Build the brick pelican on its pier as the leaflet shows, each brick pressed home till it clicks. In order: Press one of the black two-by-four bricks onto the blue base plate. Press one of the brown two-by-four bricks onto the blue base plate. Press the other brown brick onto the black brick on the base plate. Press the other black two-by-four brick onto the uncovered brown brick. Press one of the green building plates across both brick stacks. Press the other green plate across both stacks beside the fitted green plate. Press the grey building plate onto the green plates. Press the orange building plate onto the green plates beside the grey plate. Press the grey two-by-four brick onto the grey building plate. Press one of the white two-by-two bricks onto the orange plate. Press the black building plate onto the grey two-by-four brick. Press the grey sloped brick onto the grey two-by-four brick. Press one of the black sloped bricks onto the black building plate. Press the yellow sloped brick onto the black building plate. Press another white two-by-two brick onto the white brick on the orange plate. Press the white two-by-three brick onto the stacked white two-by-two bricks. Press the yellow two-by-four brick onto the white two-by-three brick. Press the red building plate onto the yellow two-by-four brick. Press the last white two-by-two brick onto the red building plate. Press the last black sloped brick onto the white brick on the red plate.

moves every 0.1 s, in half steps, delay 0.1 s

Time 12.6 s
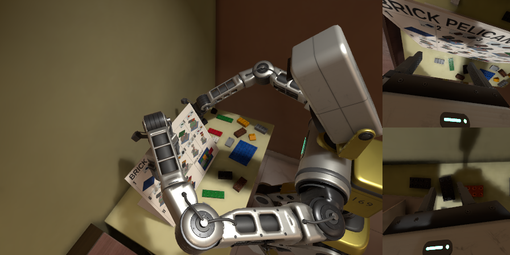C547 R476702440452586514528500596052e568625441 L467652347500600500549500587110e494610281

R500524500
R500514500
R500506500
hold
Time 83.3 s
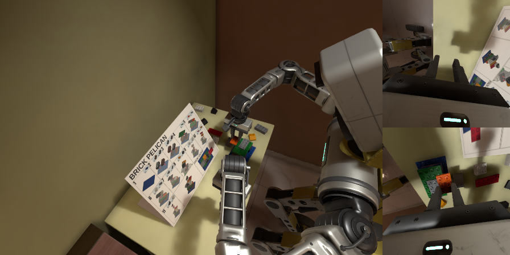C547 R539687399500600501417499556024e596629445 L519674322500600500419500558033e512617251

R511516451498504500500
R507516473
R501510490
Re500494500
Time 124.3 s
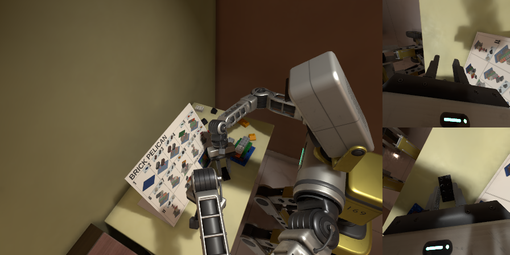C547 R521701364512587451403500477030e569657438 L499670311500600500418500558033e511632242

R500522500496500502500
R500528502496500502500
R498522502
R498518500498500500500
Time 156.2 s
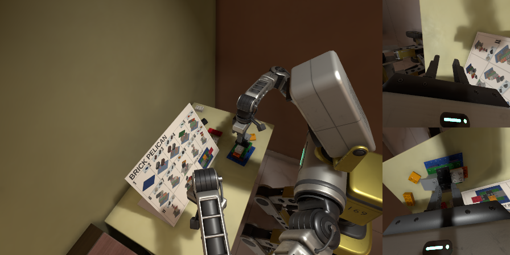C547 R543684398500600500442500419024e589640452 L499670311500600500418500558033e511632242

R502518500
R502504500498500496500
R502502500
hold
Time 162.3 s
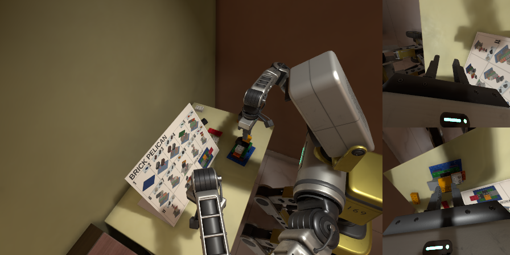C547 R548675395500600500441500419024e589635452 L499670311500600500418500558033e511632242

hold
R500512500
R500524498
R500530498
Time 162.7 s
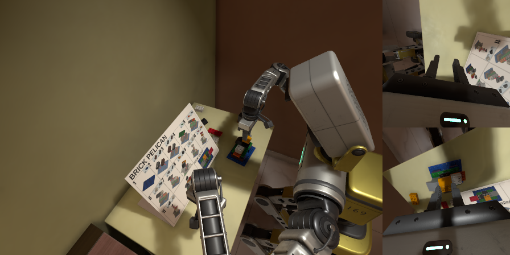C547 R547677395500600500441500419024e589635452 L499670311500600500418500558033e511632242

R500528500
R500520502
R500510502
R500506502
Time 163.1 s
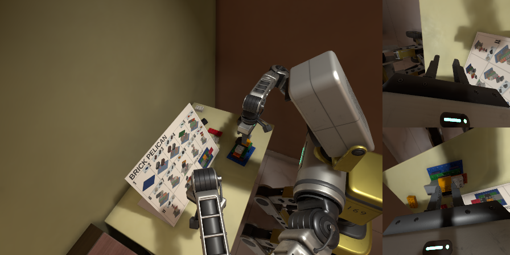C547 R547682395500600500441500419024e589638453 L499670311500600500418500558033e511632242

R500506500
R500504500
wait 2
R500508500
R500516500
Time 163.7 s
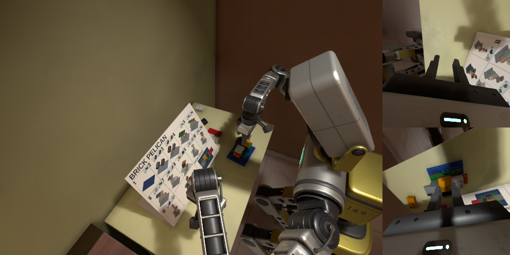C547 R547683395500600500441500419024e589639453 L499670311500600500418500558033e511632242

R500522500
R500526500500500498500
R500530500500500496500
R500534500501500494500
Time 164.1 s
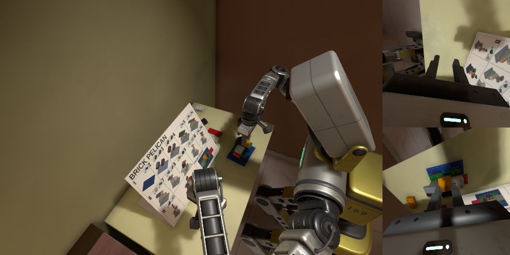C547 R547684395499600501441500419024e589639453 L499670311500600500418500558033e511632242

R500534500498500498500
R502530500498500504500
R502518500498500502500
R500504500498500496500
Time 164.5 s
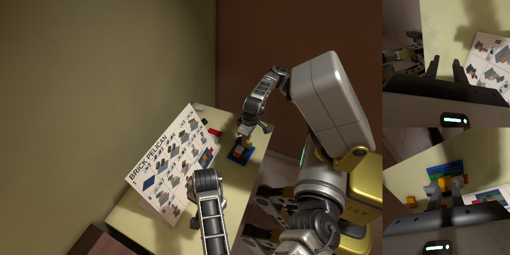C547 R547684395498600501441499419024e589640453 L499670311500600500418500558033e511632242

R500502500
R500500500
hold
hold
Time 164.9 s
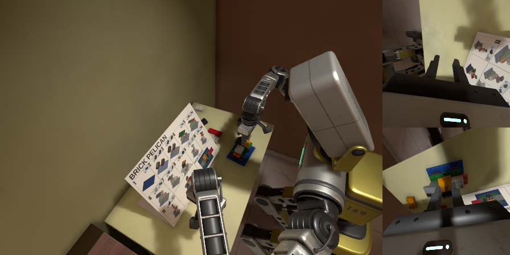C547 R547684395499600500441500419024e589640453 L499670311500600500418500558033e511632242

R502500500500500498510
hold
hold
R500490500e502486500
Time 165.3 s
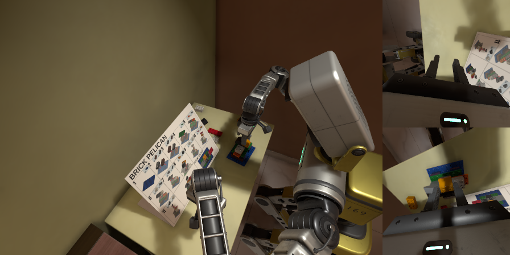C547 R548684395500600500441500419034e589640453 L499670311500600500418500558033e511632242

R502476504
R508458519
R517448536
R527446555
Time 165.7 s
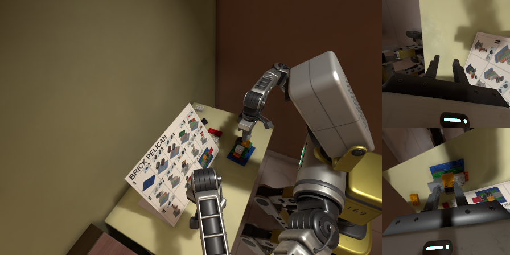C547 R549677397500600500441500419034e591636453 L499670311500600500418500558033e511632242

R534452566
R534470566
R531488557
R522500542
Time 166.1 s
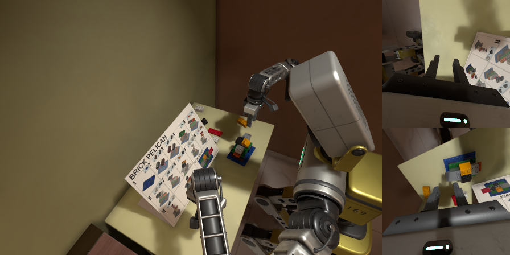C547 R555669411500600500441500419034e604635458 L499670311500600500418500558033e511632242

R514506525
R505506513
hold
hold
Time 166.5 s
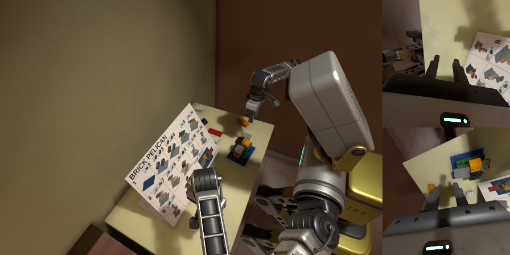C547 R558670415500600500441500419034e611636459 L499670311500600500418500558033e511632242

hold
B505500500
B517500500
B532500500
L498502502500500500500 B543500499
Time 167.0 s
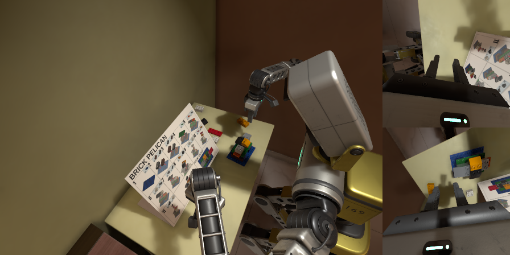C547 R556670417500600500441500419034e609636460 L497669312500600500418500558033e508632243

B543500499
B534500500
B517500500
hold
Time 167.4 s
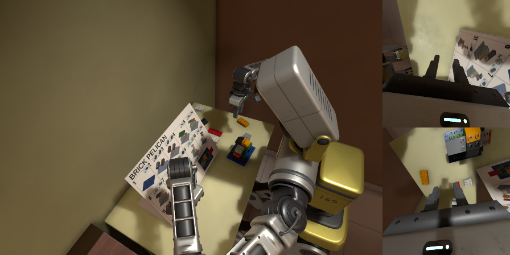C547 R541670425500600500441500419034e594636469 L482670321500600500419500558033e494632251

hold
hold
hold
hold
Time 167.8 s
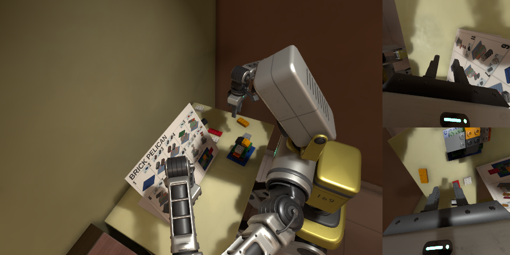C547 R540670425500600500441500419034e593636469 L481670321500600500419500558033e493632252

L497492508507500495511
L492482519517502490500
L487466535530504481500
L483450551539504474500
